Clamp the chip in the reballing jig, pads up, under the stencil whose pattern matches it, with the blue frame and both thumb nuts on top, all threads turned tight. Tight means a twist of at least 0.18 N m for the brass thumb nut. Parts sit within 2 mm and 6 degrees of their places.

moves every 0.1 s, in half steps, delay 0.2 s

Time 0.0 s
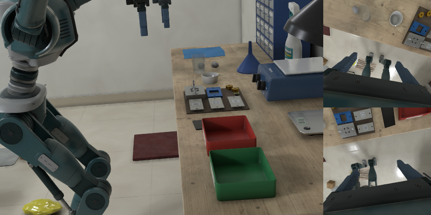C520 R480564606499600500507500400110e422511560 L498577703499600501506501400110e451534760

hold
B501499500
B504495499
B508490499
B512485498
B516481498
B519476497
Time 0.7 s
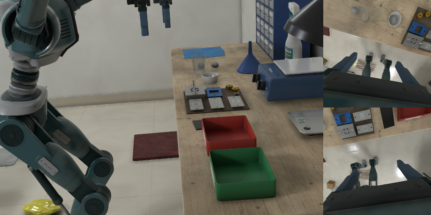C520 R483564602499600499506499400110e425511557 L501577699499600501506501400110e455534756

B522472496
B525469496
B527466496
B529464495
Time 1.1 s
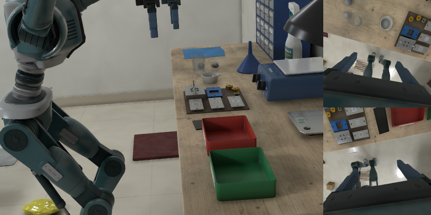C520 R492564591499600500505500400110e433511545 L511577687499600501505501400110e465534745

B530463495
B531462495
B530461495
B530461495
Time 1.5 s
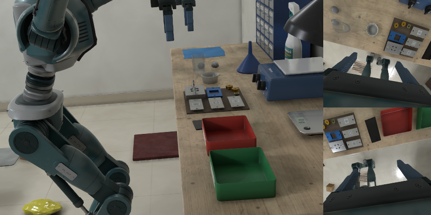C520 R503564576499600500504500400110e445511530 L523577672499600501503501400110e480534729

B530463495
B529465495
B526467496
B524470496
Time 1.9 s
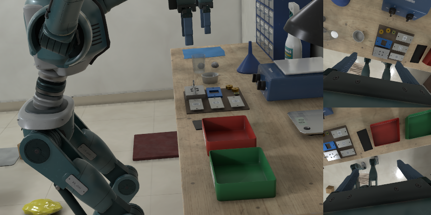C520 R515564559499600500503500400110e457511514 L537577655499600501502501400110e494534712

B521474497
B518478497
B514482498
B511486498
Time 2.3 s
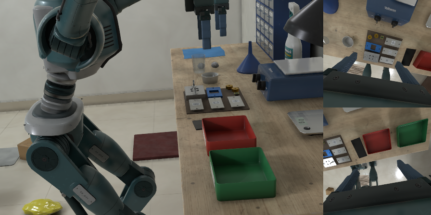C520 R525564546499600500501500400110e465511502 L547577641499600501501501400110e504534700

B507491499
hold
hold
hold
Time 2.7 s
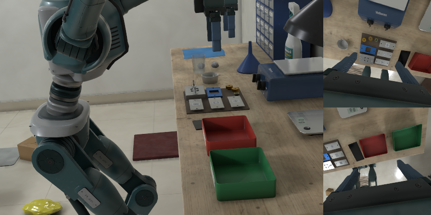C520 R528564540499600500501500400110e468511498 L551577636499600501500501400110e508534695

hold
hold
hold
hold
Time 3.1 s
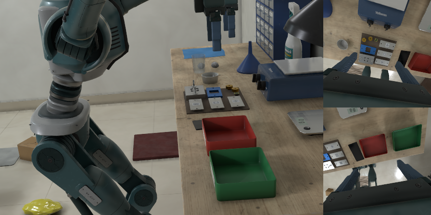C520 R528564541499600500501500400110e468511498 L551577636499600501500501400110e508534696

L502514502500482500460
L505530503500462500460
L509550504500438500460
L511562506500420500460
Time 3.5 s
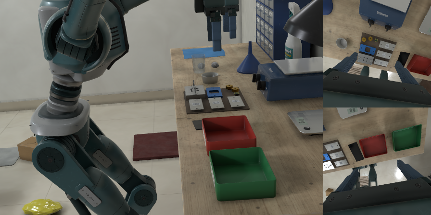C520 R528564540499600500501500400110e468511498 L552581636499600501519501402094e508535696

L513570506500406500460
L513570506500400500460
L511564506500398498460
L509560506500402498466e502514502
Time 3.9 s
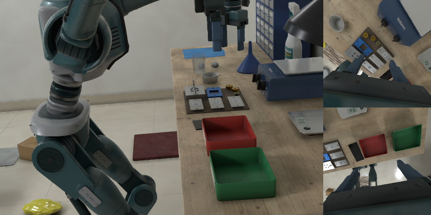C520 R528564540499600500501500400110e468511498 L554594637499600501570501428062e509540697

L507556505500422500500
L505556503500444500500
L504560501500462500500
L505564503500474500500
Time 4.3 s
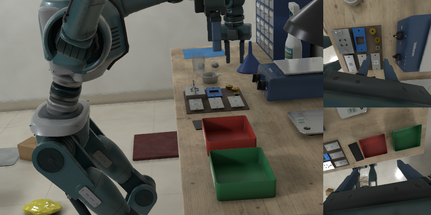C520 R528564540499600500501500400110e468511498 L556606638499600501598501478028e510544697

L504566501500480500500
L502564502500480500500
L500552500500482500500
L500538500500488498500
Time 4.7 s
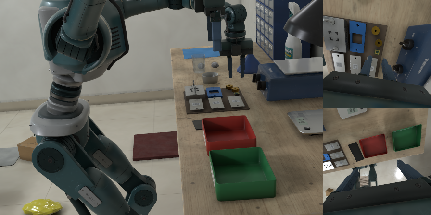C520 R528564540499600500501500400110e468511498 L556620639499600501600501496028e511551696

L500520500500494498500
hold
hold
L500512502
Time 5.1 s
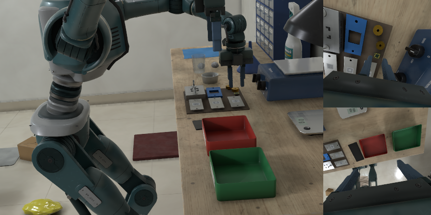C520 R528564540499600500501500400110e468511498 L556625639500600501600500502028e511553696

L500522502500502500500
L500526502
L500522500498502500500
L500520500
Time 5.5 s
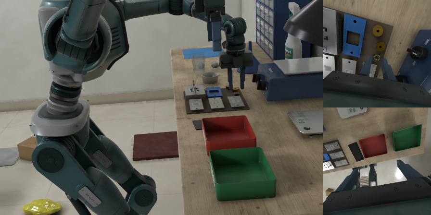C520 R528564541499600500501500400110e468511498 L556628639500600501600500501028e511555696

L500516500
hold
hold
L500500500500500500489
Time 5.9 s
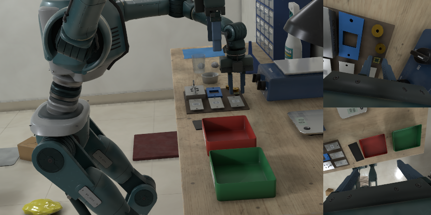C520 R528564540499600500501500400110e468511498 L556632639499600500600501500028e511557696

hold
hold
hold
L498498500500500500497
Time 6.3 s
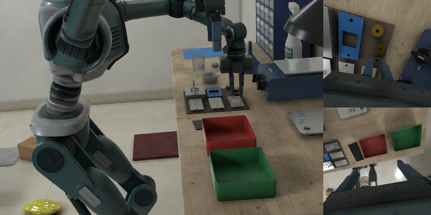C520 R528564540499600500501500400110e468511498 L556632639499600500600501500019e511557696

L494482501
L485466505
L464464515
L440472526
L421478534e467472562
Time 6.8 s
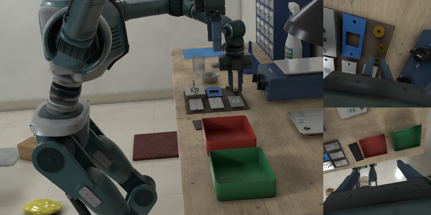C520 R528564540499600500501500400110e468511498 L554627640499600500600501500019e510554699

L408482539
L402482540
L406484539
L421486534
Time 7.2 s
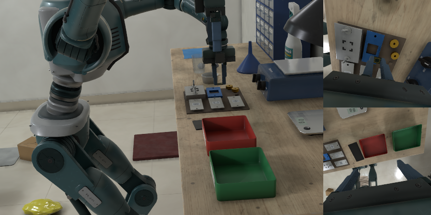C520 R528564540499600500501500400110e468511498 L537623647500600500600500500019e501549713

L440492524
L459500510
L477508496
L489508494
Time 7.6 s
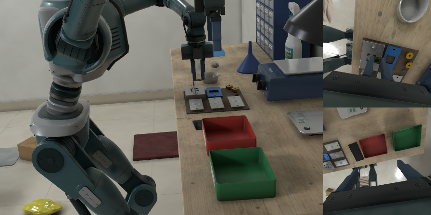C520 R528564541499600500501500400110e468511498 L521620653500600500600500501019e495548721

hold
hold
hold
L501514494
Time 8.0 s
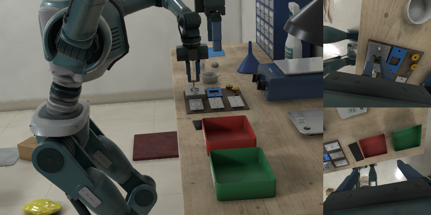C520 R528564540499600500501500400110e468511498 L519621652499600500600501500019e495549721

L502526487
L502528487
L502522489
L500516492
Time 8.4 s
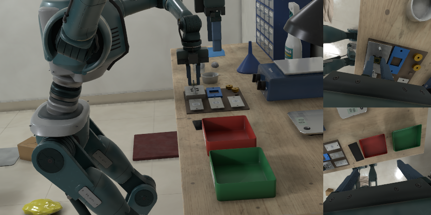C520 R528564540499600500501500400110e468511498 L519625650499600500600501500019e497551719

L500510492
hold
L500502498
hold
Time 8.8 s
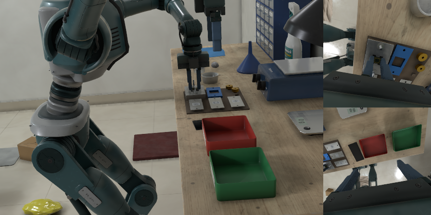C520 R528564540499600500501500400110e468511498 L520628649499600500600501500019e498552718

hold
L500502500500502500508
hold
hold
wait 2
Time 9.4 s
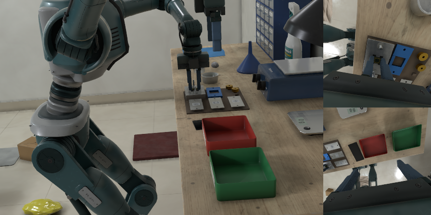C520 R528564540499600500501500400110e468511498 L520628649499600500600501500019e498552718

hold
hold
hold
hold
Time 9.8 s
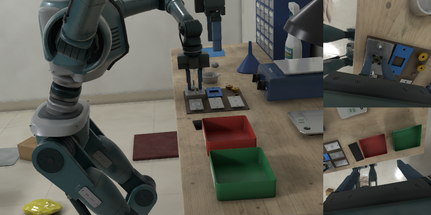C520 R528564540499600500501500400110e468511498 L520628649499600500600501500027e498552718

hold
L498484500e500484498
L500464498
L506450489
L514452477500498500526
L526470454
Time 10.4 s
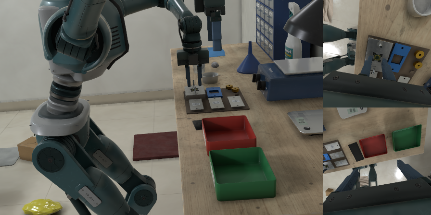C520 R528564541499600500501500400110e468511498 L520622648499600500600501500027e498548717

L533496432
L541514418
L546520413
L545520418500500500500
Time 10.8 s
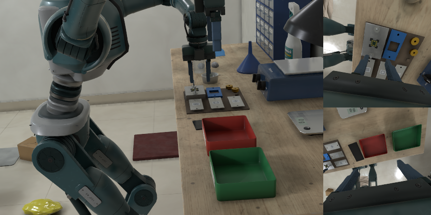C520 R528564540499600500501500400110e468511498 L527619635499600501600501500053e506548705

L539520427
L527520450
L515520471
L508514488
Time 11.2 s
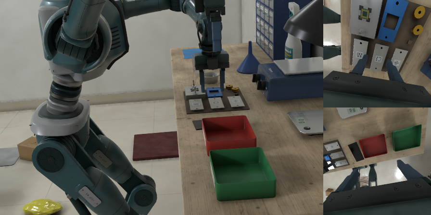C520 R528564540499600500501500400110e468511498 L535623620499600501600501500053e513551690

hold
hold
hold
L500512502
L500524502
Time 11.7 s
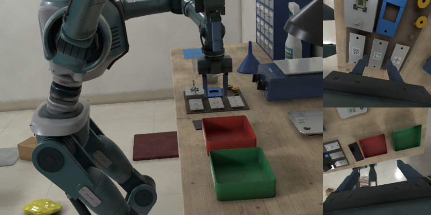C520 R528564540499600500501500400110e468511498 L536625619499600501600501500053e513552688

L500526502498500500500
L500520500
L500518502
L500516500
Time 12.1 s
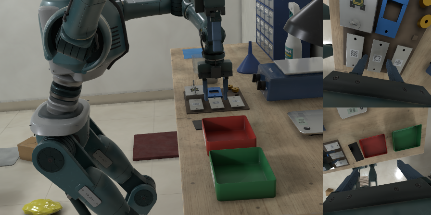C520 R528564541499600500501500400110e468511498 L536630619499600500600501500053e513555688

L500510500
Le502496498
hold
L500500500500500500488
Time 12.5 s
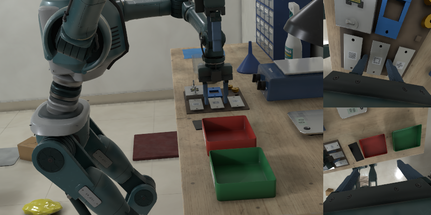C520 R528564541499600500501500400110e468510498 L536632619499600500600501500053e513556688

hold
hold
hold
L500496500
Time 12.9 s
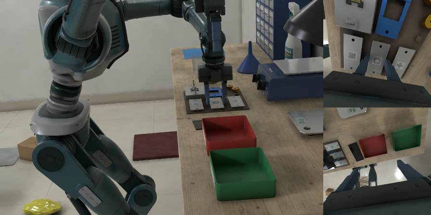C520 R528564540499600500501500400110e468510498 L536632619499600500600501500043e514556688

L500482500500500500497
L500466500
L496452509
L490448520
L482458542
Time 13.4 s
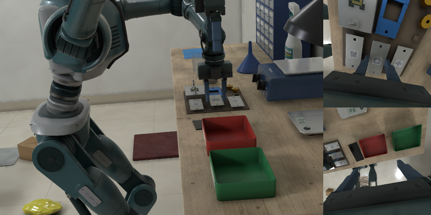C520 R528564540499600500501500400110e468510498 L535626620499600500600501500043e513552689

L473476560
L466488576
L462492587
L461494589e450488585
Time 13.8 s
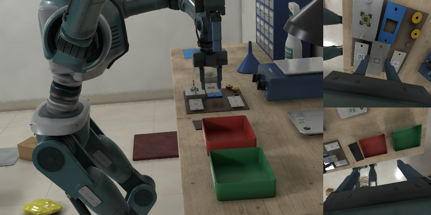C520 R528564540499600500501500400110e468510498 L531620629499600500600501500043e508549702

L462494585
L467496572
L474498554502500500500
L483506530
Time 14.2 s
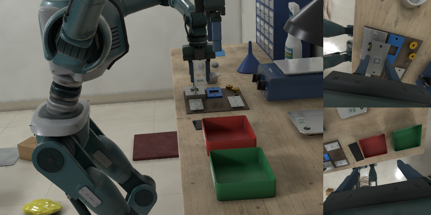C520 R528564540499600500501500400110e468511498 L523618647499600499600501500043e497547718

L490510510
L496508501
hold
hold
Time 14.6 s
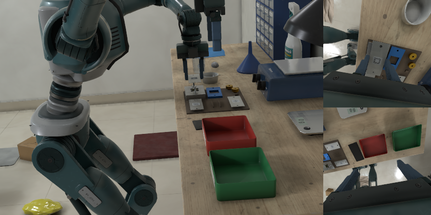C520 R528564540499600500501500400110e468511498 L519620653499600500600501500043e494548722

L500506490
L500510480500498502500
L500510480
L499506486
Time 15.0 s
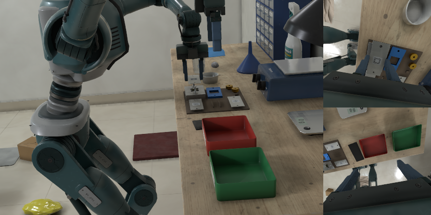C520 R528564541499600500501500400110e468511498 L519621651499600500600501500043e496548720

L500506492
L501506496
L500510500
L500516502
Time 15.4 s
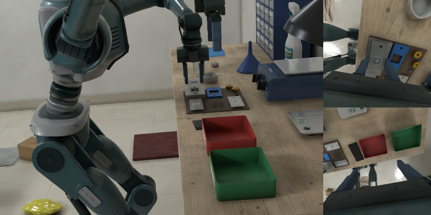C520 R528564541499600500501500400110e468511498 L520622649499600500600501501043e498549718

L500526500
L500528500
L500520500
L500512500
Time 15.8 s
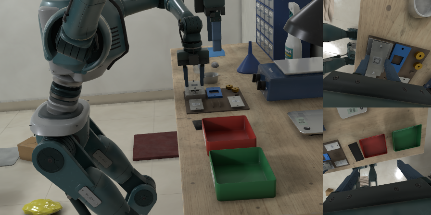C520 R528564541499600500501500400110e468511498 L519626649498600500600502501043e498551718

hold
L500502500
hold
hold
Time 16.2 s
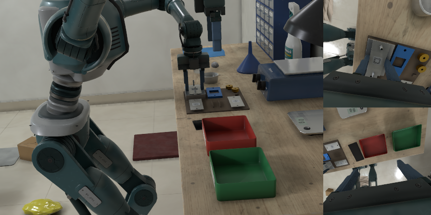C520 R528564540499600500501500400110e468511498 L519628649499600500600501501043e498552717

L500502500498500500508
hold
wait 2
L504492499
L506478501
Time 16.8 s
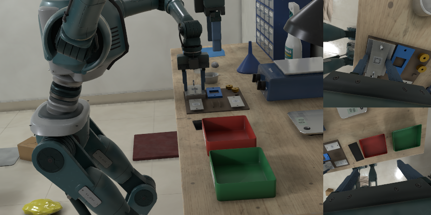C520 R528564540499600500501500400110e468511498 L519628649499600500600501501051e498552718

L518468500500502500466e501478496
L539468500
L561476500502502500500
L577488499500504500500
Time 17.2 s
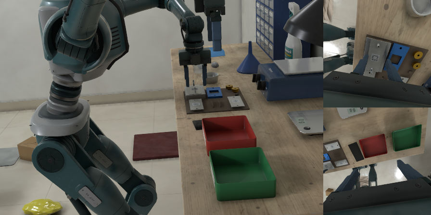C520 R528564541499600500501500400110e468511498 L524623649499600500600501500041e498549717

L579500499500504500500
L565510499500504500500
L545518501
L525524501
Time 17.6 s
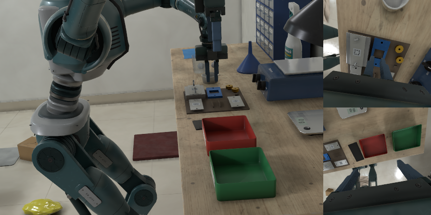C520 R528564540499600500501500400110e468511498 L540623649498600500600502497017e503550712

L510524500
hold
hold
hold
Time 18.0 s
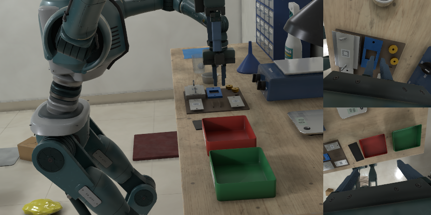C520 R528564541499600500501500400110e468511498 L542626649498600500600502497017e504552710

hold
L500512500502502498500
L500524500
L500526500
L502522502
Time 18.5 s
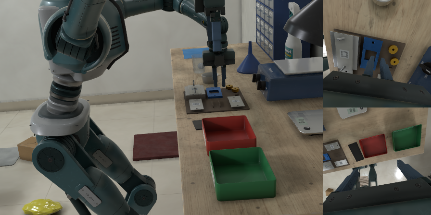C520 R528564540499600500501500400110e468511498 L542629649500600501600500496017e504553710

L502518500
L500516500
L500510500
hold
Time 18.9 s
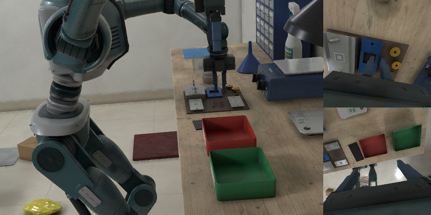C520 R528564540499600500501500400110e468511498 L542633649500600501600500496017e504555709

hold
L500500500500500500490
hold
hold
hold
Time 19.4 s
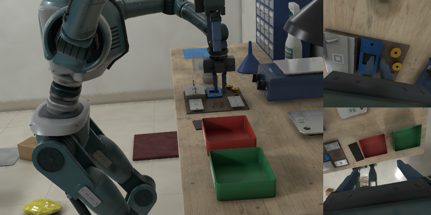C520 R528564540499600500501500400110e468511498 L542633649500600501600500497009e504555709

L500496500
L500480500500500500497
L498460500
L487444505e490464512
L471440510e482466524
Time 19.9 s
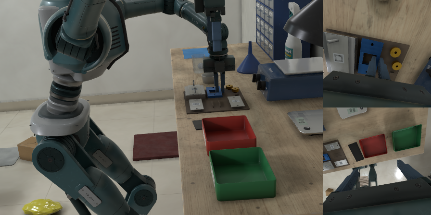C520 R528564541499600500501500400110e468511498 L542630649500600501600500497008e504554710

L450446516500498500500e471470538
L433460523500496500500
L435478521500494500500
L450490514
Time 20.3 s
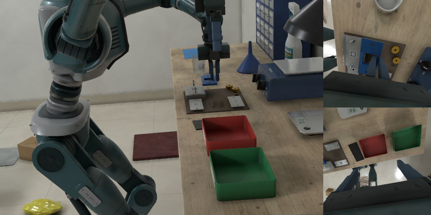C520 R528564541499600500501500400110e468511498 L535619651500600500600500497008e498547717

L470506502
L482516493
L492514491
hold
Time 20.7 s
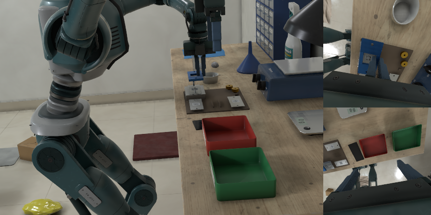C520 R528564541499600500501500400110e468511498 L525618653500600500600500500008e496548720

L500500500
hold
L500500500
L500502490500498502500
L500506480
